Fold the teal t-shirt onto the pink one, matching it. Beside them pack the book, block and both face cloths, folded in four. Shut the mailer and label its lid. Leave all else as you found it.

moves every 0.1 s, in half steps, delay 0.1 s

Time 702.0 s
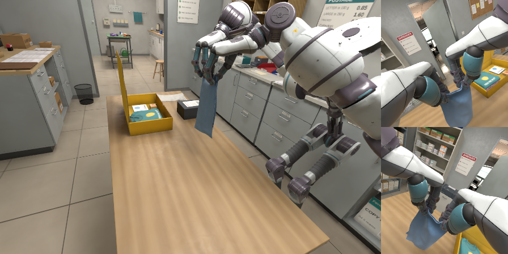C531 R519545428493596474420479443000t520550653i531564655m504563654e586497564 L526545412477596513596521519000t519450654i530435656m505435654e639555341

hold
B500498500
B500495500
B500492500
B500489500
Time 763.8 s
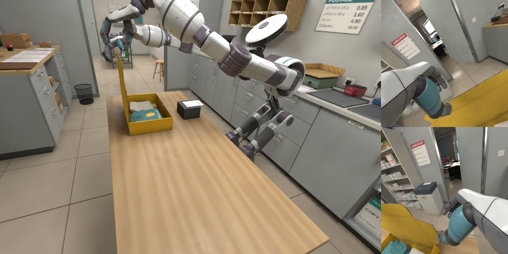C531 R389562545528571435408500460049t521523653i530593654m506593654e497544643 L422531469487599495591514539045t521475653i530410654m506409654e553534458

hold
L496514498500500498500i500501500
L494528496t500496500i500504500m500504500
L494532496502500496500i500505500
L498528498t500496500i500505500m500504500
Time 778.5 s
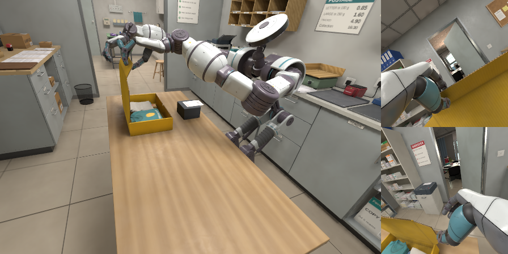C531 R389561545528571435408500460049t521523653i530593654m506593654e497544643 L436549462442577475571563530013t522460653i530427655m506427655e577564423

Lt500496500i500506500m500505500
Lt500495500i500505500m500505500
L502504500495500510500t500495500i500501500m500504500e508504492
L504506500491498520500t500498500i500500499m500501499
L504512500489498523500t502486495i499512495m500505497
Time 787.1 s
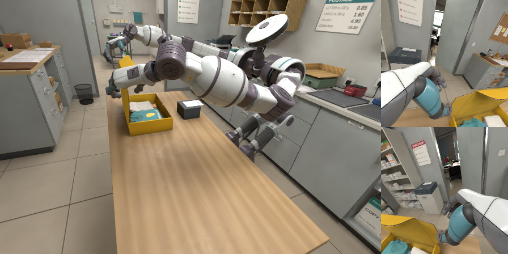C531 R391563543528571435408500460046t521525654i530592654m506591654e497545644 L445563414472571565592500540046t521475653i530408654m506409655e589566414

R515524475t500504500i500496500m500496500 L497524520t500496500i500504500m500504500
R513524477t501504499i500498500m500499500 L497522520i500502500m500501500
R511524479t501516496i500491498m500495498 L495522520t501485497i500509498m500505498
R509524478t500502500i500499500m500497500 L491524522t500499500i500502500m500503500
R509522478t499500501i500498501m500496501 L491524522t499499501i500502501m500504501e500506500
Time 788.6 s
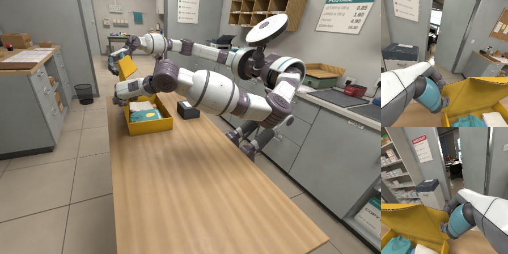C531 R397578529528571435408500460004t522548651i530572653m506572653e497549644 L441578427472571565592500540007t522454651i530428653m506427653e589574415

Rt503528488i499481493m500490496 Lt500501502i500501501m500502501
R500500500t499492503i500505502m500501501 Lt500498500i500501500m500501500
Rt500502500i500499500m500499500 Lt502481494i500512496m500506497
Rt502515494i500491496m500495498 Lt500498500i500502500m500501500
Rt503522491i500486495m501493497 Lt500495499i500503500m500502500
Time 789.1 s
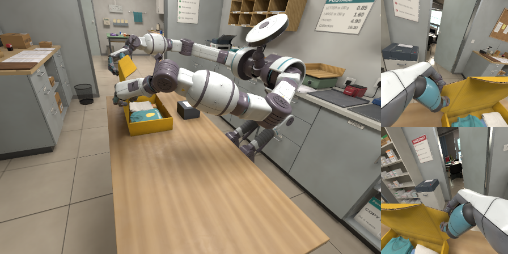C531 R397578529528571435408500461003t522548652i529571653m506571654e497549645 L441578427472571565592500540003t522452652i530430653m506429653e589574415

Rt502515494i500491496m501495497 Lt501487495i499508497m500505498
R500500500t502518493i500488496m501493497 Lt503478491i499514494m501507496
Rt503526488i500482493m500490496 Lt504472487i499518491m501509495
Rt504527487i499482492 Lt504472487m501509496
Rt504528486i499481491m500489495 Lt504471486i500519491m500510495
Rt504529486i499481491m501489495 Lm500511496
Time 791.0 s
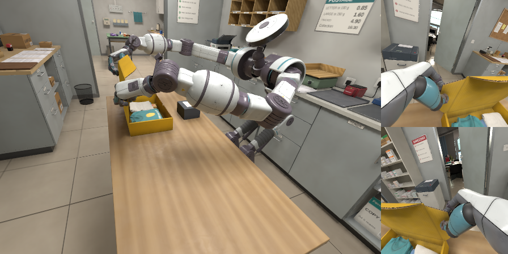C531 R397578529528571435408500461000t522552651i530568653m507569653e496549644 L441578427472571565592500540000t521449651i528432653m505431653e589574415

R516502503500528500500 L514500507500474500500
R516502503500528500500 L512500509502472500500
R514502501500528500500 L510502509502472500500e533486482
R514502501500528500500 L510502509500472500500
R514502501500526500500 L509500511500474498500
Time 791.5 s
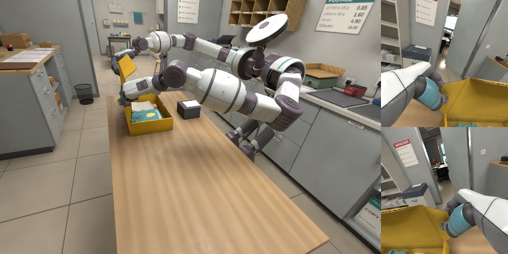C531 R400578529511571430401500484000t522552651i530568653m507570654e501537653 L443578428457570557580500560000t521449651i528432653m505431654e599572409

R514502501502524498500t504528487m500487494e518440495 L510500509502476498500t504472487i501519492m501512494
R514502499502524498500 L507502510502476500500
R514504497500524498500 L507502510500476500500
R514504497500524498500e512466493 L505500512500476500500
R514504497502524498500e504492500 L505500512500476498500
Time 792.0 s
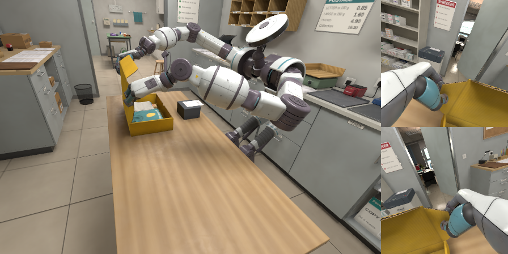C531 R402578530495570429400500507000t522552651i530568653m506571654e507521652 L445578430445570545564501577000t520449651i529433653m505429654e603571407

R512504497500522500500e500498498 L503502514500478498500
R512504495500522500500e500492492 L503502514500478500500t505472487i500517492m502514493
R512504495500522498500 L503502514502478500500
R512504493500522498500 L503500516502478498500
R512502493500522500500t505528487i499482492m501485493 L503500518500478498500
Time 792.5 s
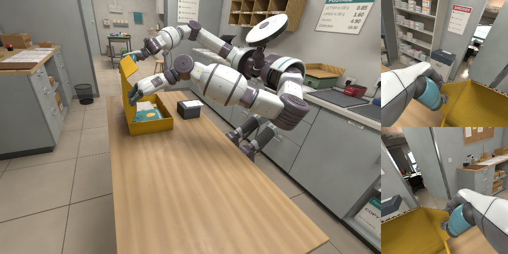C531 R405578530482571432403500525000t522552651i530568653m506571654e508519651 L447578432437570534548501588000t521449651i531433653m506429654e602570408

R515504491500524500500 L503500518500478498500e481492509
R515504489500526498500e491504479 L501502520500476498500e475490513
R517502487500526498500e487516481 L501500522500474500500
R517504487500526498500e483522477 L501500524500472500500
R519504485500528500500e484520473 L501500526500472498500
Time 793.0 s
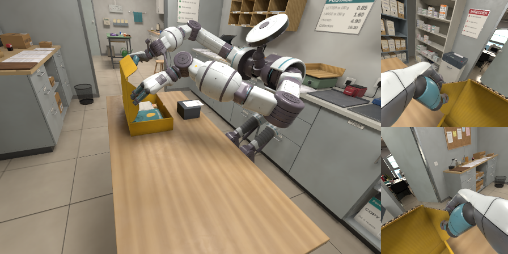C531 R408578529466571438412500548000t522552651i531568653m507571654e506519647 L448578434431570518526500597000t521448651i531433653m507429654e597569410

R517504483500526500500e482524471 L501500524500474498500
R515502483500524498500e480528467 L499500524500478498500t505473487m500515492
R515504483500522498500e480530467 L497500524500478498500
R515504481500522500500e482528467 L497500524500478500500
R515504481500520500500e484522463 L497500524500480500500
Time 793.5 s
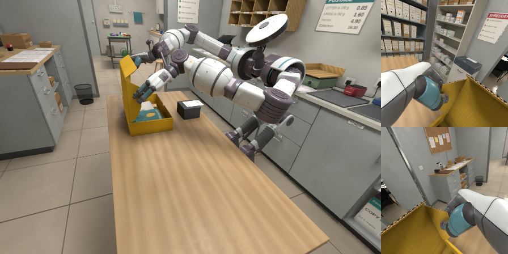C531 R411578527452571448426500568000t523552651i531569653m507569654e501526641 L449578439429570501502500600000t522448651i532432653m506430653e588568415

R513504481500518498500e486520463 L497500524500482498500m501513494
R513504481500516498500i498479491e488516463 L495500524500484498500
R511504481500514500500e490512463 L493500522500486498500
Re493508476 L495500516i497520491m501511494
R505504490 L497500510500498498500
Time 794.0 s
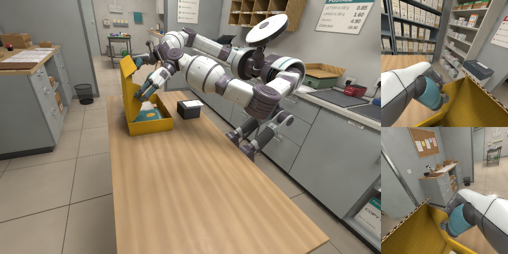C531 R414578523443570457439500579000t523552651i529570654m507568653e498530632 L448579443429570489485500599000t523449651i532431654m506432653e579567421

Rm499490494
hold
hold
R502504500500490498500t503522490i500483493m501493496e497520520 L500502498502512498500t504479491i502516493m501508496
R502504504500480498500t501508497i500494498m501498499e496536540 L500502494502520498500t501493497i501506498m500503498
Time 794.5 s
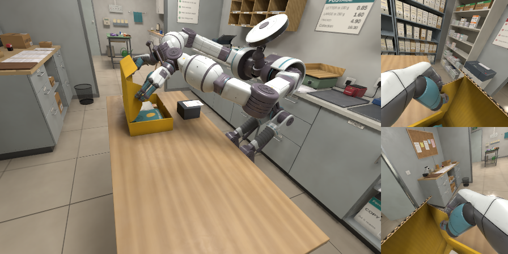C531 R414578523443570457440500580000t523552651i529570654m505567653e498530631 L448578443430570488483501599000t521449651i527431653m506432653e578567422

R502504506500476498500t500499500i501500500m500501500 L503500490502522498500t500501500i499500500m500499500
R500504508500476498500i500499500 L503500490500524498500i499500500
R500502508500476498500i500499500 L503502488500524500500i499500500
R498502508500476500500e507516545 L503502488502522500500
R493502510500478500500t499498500i500501499m500502500 L503500486502522500500t500501500i500498500m500498500
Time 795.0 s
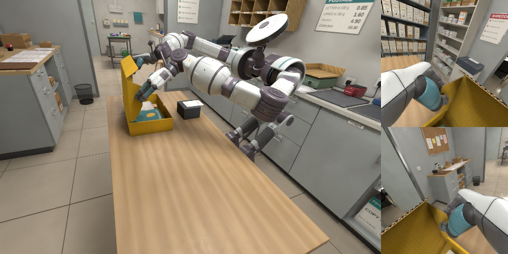C531 R415578525452571448426500567001t523550652i529573655m505569653e499536642 L449578442429571501503501600001t521451651i527429654m506431653e587568416

R491502510500476500500i500500499 L501500488500524500500e539500476
R492500508500476500500t499494500i500504499m501507500 L499500486500524500500t500507500i500494499m500493500
R490500507498476500500t500496500i500503499m501505500 L499500486500524500500t500505501i501496500m500495500
R488500507498476500500t499493501i500506500m500506501 L499500486500524502500t500507501i501493500m500492500
R487498509500476500500t499494501i501506500 L499500486502524502500t500506501i502496501m500494501
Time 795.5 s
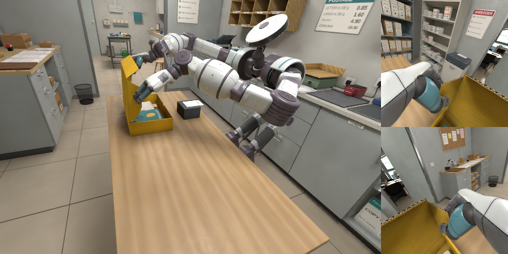C531 R413579526465571439413500550011t522545652i529577653m506575653e501539652 L449578439432571517524500597012t521456651i527423653m506424653e595569411

R489498511500478500500t499491501i501509501m500506501 L501500486502522500500t500509501i502494501m500491501
R491498512498478500500t500495501i501503501 L501498486500524500500t500506501i502497501m500498501
R493500512496474500500t500493501i500503501m500506500 L503498484500526502500t500507500i501495500m500498500e531500486
R493498512496472502500t500496500m500503500 L505498486502526504500t500503500i500497500m500501500e533504486
R493494516496472502500t500494500i500504500m500505500 L505494486504528506500t500505500i500495500m500496500e533504486
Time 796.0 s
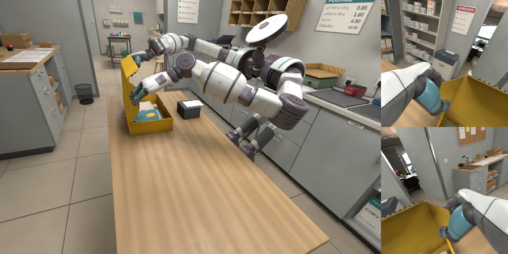C531 R411578529479570432404500529029t521535653i530585655m506583654e503541659 L450578436437571532545500589029t521466653i530416655m506416655e602570407

R493492514494472502500t500498500i500501500m500501500 L505494484504528506500t500503500i500498500m500498500
R493490516494472502500t500496500i500503500m500503500 L507490484502528506500t500504500i500497500m500496500
R493490514494472502500i500501500 L507488486502528506500i500499500m500498500
R493488514494472502500t500496500i500502500m500503500e503518514 L505486488502528504500t501503500i500498500m500497500
R493488514496472502500t500498500e499528510 L505488486504528504500i500499500
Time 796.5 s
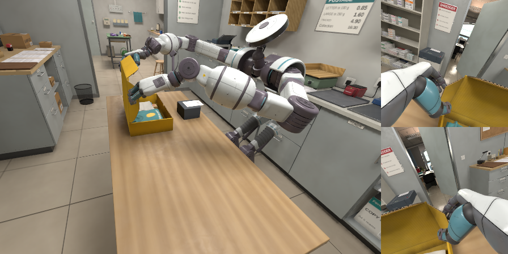C531 R410576532497567426400499503039t521529653i530589655m506588654e505543665 L451576433444567548567502575040t521471653i530411655m506412654e609571404

R493488512496474502500t500497500i500501500m500503500e498530506 L503488488504528506500t500503500i500498500m500498500
R494490508494474502500m500502500e496532502 L503490490502528506500i500499500
R494490506492472502500 L500492492504526506500
R494492506492472502500 L498492492506526506500
R494494504492474502500 L498494492504526506500
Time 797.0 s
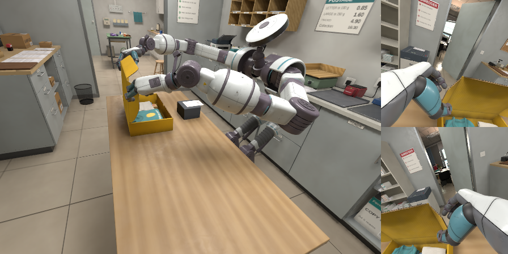C531 R409573534513564425402497481045t521525653i530590655m506591654e504551666 L452573431454564561582504557045t521475653i530409655m506410655e609573405

R494492502494474500500 L498492494504526506500
R494494502494474500500 L498492494506526504500
R494492502492474502500 L496492494506526504500
R494492500492474502500 L496494496504526506500
R494494500492476500500 L496494498504524506500
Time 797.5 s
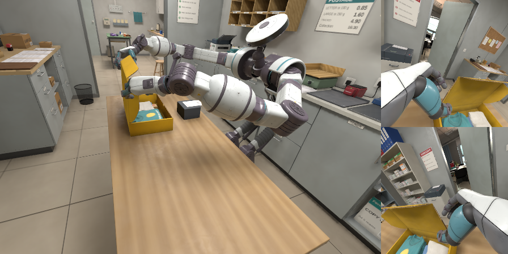C531 R409571535531560426410494457045t521525653i530590655m506591654e500561659 L453570430468559574593506536045t521475653i530409655m506409655e602578408

R496498500494486500500 L498496498504516504500
R498498500498494500500
hold
hold
R510504503 L506504506e510494493
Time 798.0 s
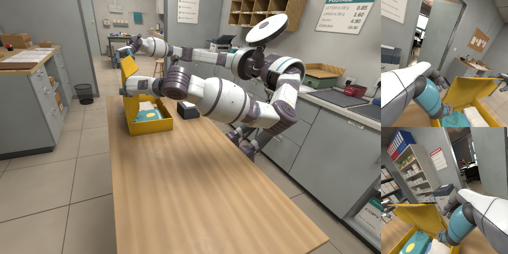C531 R408569535541557429417491445045t521525653i530590655m506591654e498564653 L452569429476557579597509522045t521475653i530409655m506409655e597580411

R516508503 L511508511498498498500e519498489
R518506503 L513504511e519504491
R516500499 L511500511500500500500e510504495
R512500497 L507502510e508502496
R510500493 L503502510
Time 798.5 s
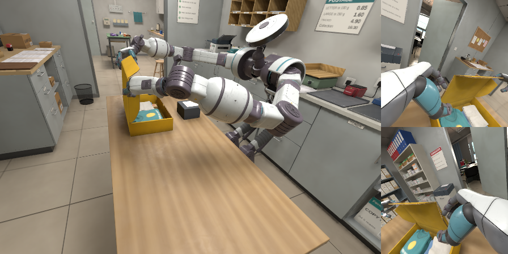C531 R412570536541557429417491445045t521525653i530591655m506591654e499564657 L455570432476557578597509523045t521475653i530409655m506409655e600580409

R510500493 L501500510
R511500491 L501500512
R509500490 L499500514
R509500488 L499500514
R509500488 L499500514
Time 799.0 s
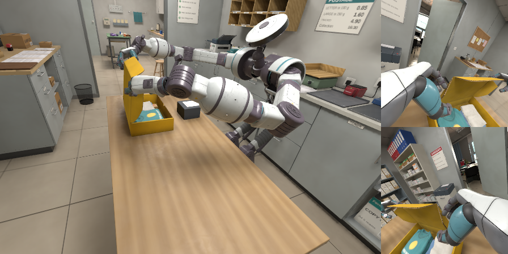C531 R414570534541557428417491445045t521525653i530590655m506591654e500564658 L455570435476557579597509523045t521475653i530409655m506409655e601580409

R511500489 L499500514
R513500489 L499500516
R515502489i500501500 L501500516
R515502489 L503500518
R515504489i501501500 L503502518
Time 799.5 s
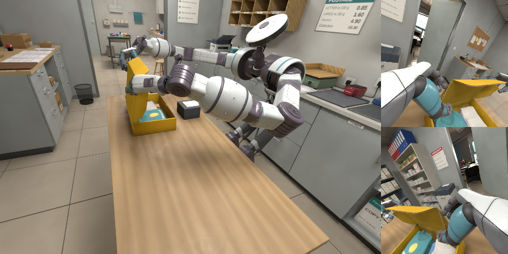C531 R417570531541557428417491446045t521525653i529590654m506591654e500563659 L455570438476557579597509523045t521475653i529410654m506409655e601580409

R513504489 L501502518i501498501
Ri502504501 Li502496501
Li502494502
Ri502506502 Li502493502
Ri502507502 Li502492502
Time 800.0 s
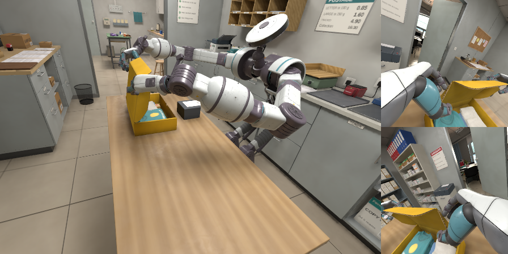C531 R418570531540557428416491447043t521525653i529587653m506591654e501563660 L456570439475557578597509524043t521475653i529413654m506409655e603581408

R507502490i502507502 L497502512i503492501
R504504500i502507502 L502502500i503492501
R499504512i502507501 L509502488i503492501
R497504520502498500500 L513502479
R493504524 L514504471i500499500e510496495
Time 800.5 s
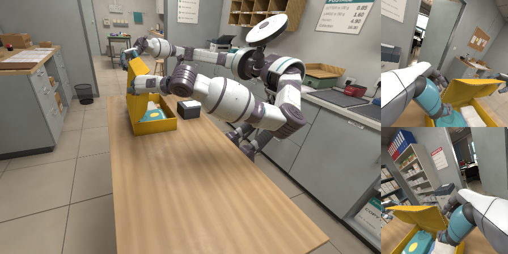C531 R418571533540557428416491446048t521525653i531595655m506591654e501563661 L458570438476557579597509523048t521475653i532404655m506409655e603581408

R493502518i500499500 L511504477i498504500
R495504512500500500500i500497500 L507502484i498505499
R498504508504510500500i499496500 L504504492496490496500
R500504504510520501500i499496499 L502504498492480494500
R504502502514522503500e515470525 L504502502488476493500
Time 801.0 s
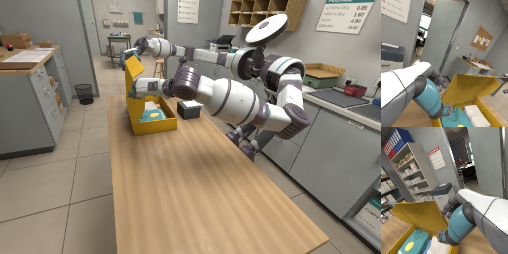C531 R416572536537559428414493450047t521525653i531593655m506591654e502563663 L459572433474559576596507528046t521475653i530409654m506409655e607580406

R504504502514524503500t500501500i499498500 L504504500488476491500i500501500
R500508500514524503500t500503500i500497500m500499500 L500508500488476491500t500498500m500501500
R496512498514524503500t500501500i500499500 L496512498488476491500t500500501m500501500
R496510498514524503500 L496510500488476491500t500497500i500502500
R500510498514524501500t500501500i500499500m500499500 L496508502488476491500t500499500i500501500m500501500
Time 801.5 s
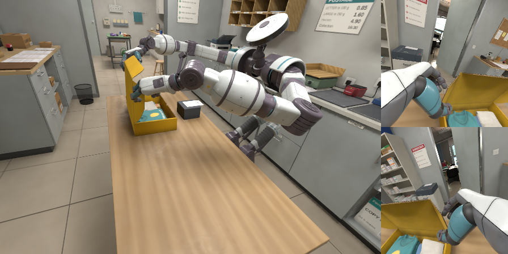C531 R415574536520568430405496469043t521526653i530589655m506590654e505553668 L459574432463568563588504548044t521474653i530410654m506410655e613573404

R500508496516526499500t500503500i500497500 L496510504491476489500t500498500m500501500
R500510492518528499500t500501500i500499500m500499500 L494508506491474487500i500501500m500502500
R499510488518528497500t500502500i500498500m500499500 L492512506489472485500t500498500m500501500
R497512484518528497500t501508499i500495499m500497499 L487510509489472485500t501492498i500505499m500503499e473470508
R497512482518528497500t500501500i500499500m500498500 L485512511491472483500t500498500i500502500m500501500
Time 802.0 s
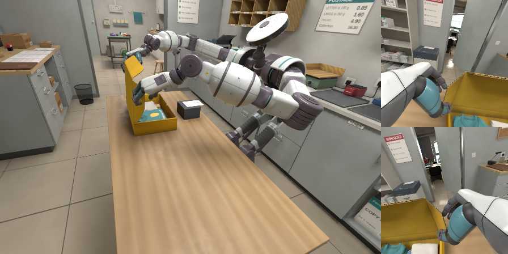C531 R415577535504578437400500494039t521529653i530587655m506589654e506541666 L457577433458578546574500567039t521471653i530412654m506412654e611567404

R497514480518528497500t500505499i500496499m500498499 L483512513491472483500t500496500i500502500m500502500
R497508478518528497500t499498501i500501501m500500501 L481510515489474485500t501489498i500507499m500504499
R499512476518528497500t500500501i499500500 L483512513489476485500t500501500i500501500m500501500
R499508484512518499500t501507499i500495499m500497500 L489508509492484492500
Rt500499500i500501500m500498500
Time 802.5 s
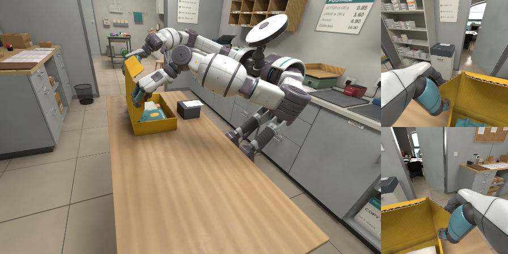C531 R413581530492586450402502519033t521532653i529584654m506587655e503533654 L453581435459586530556498583028t522465652i530417654m506415654e600561409

Ri500502501
Ri500503501 L500498502500500498500
L500500500
hold
hold
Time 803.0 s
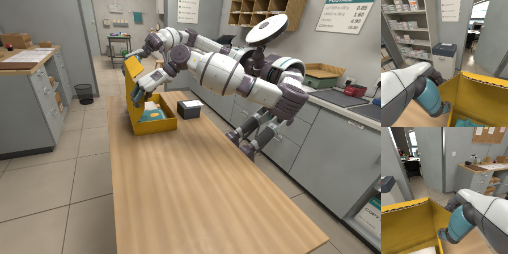C531 R413581530492587451402502520034t521531653i530585655m506585655e503532652 L453581435459587529555498584034t522469653i530415654m506415654e598560410

hold
R502500500502506500500t500501500i500499500 L502500502498496498500t500498500i500502500m500503500
R502500500504510498500t501508499i500495499m500497499 L502500504498490496500i500501500m500501500
R504498496506512498500t500502500i500498500m500498500 L500498504498488496500t501487497i500508498m500504498
R502498498506512498500t500504500i500496500m500496500 L500500502496488496500t500500501i500501500m500502500
